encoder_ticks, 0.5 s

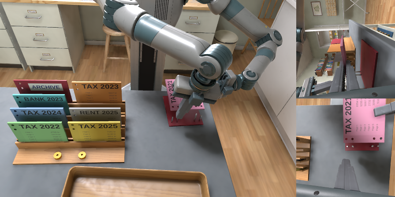R joints 99 -12 -102 41 -72 100 -123, 669 91 916, -17 -16 -97, 6 98 -18, 0. L joints 15 62 -35 116 151 -34 1, 504 173 874, 28 -96 -2, -10 -1 -99, 5. Torso joints 609. Base. Camera 1159 -49 1479, -71 4 -71, 1 100 5
3170,1907,882,2519,1230,3189,647,0,2214,2754,1646,3368,3764,1658,2058,5,609,0,0,2048

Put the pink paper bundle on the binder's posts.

3170,1908,882,2520,1230,3189,647,0,2220,2713,1671,3329,3709,1635,2108,0,609,0,0,2048
